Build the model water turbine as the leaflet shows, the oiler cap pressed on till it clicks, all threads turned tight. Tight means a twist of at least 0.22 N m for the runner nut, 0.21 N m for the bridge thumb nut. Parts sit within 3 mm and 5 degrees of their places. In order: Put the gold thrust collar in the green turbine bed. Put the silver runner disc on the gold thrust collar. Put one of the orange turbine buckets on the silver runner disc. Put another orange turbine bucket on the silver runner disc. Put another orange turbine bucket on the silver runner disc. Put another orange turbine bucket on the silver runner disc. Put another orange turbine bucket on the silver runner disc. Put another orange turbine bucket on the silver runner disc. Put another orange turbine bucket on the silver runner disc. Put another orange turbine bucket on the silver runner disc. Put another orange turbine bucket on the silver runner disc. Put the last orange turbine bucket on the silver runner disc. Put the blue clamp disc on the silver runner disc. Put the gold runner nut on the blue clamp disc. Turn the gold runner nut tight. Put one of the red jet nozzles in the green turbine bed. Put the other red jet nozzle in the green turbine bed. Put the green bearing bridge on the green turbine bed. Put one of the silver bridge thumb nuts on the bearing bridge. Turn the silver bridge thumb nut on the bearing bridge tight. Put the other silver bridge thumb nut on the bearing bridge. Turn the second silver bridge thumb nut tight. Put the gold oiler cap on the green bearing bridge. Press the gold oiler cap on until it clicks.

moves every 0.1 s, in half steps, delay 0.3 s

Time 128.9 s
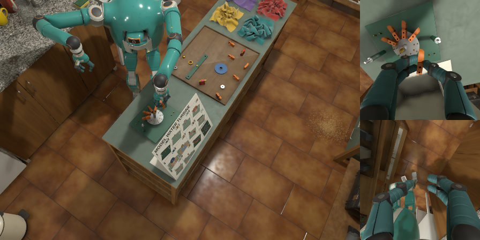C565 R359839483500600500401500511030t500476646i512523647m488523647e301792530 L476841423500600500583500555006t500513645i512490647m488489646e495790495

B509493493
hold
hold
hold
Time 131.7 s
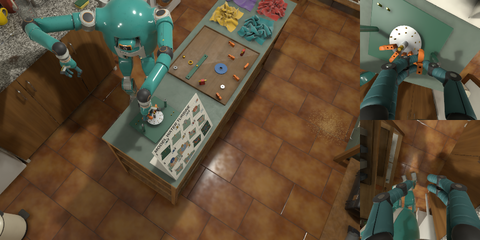C565 R347839477500600500401500516030t500476646i512523647m488523647e292792526 L462848411501600500459500409006t500513645i512490647m488489646e488795482

L500512500500586500500
L500512500500584500500
L500514500500584500500
L500516500498586500500
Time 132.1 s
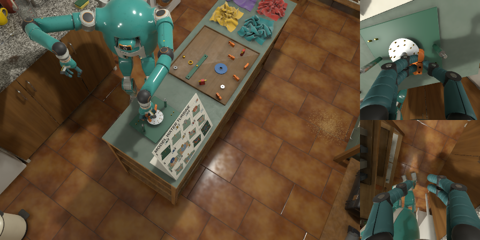C565 R347839477500600500401500516030t500476646i512523647m488523647e292792526 L462851411501600499412500453006t500513645i512490647m488489646e488796481

L502518500498584500500
L502518500500580500500
L500520500500570500500
L498522500500556500500
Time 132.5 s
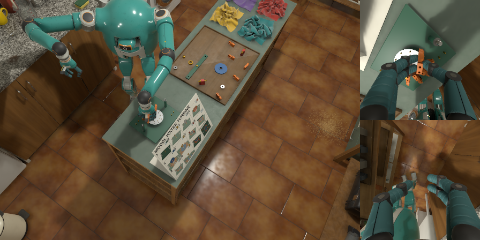C565 R348839477500600500401500516030t500476646i512523647m488523647e292792526 L463854411500600498401500515006t500513645i512490647m488489646e491798481

L500522500500536500500
L500522500500518502500
L500514500
L500504500500502500500
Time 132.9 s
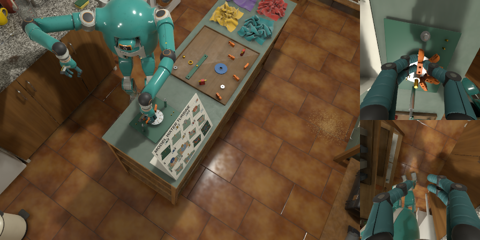C565 R348839477500600500401500516030t500476646i512523647m488523647e292792526 L463859411500600498416501554006t500513645i512490647m488489646e491801481

hold
L500500500
hold
hold
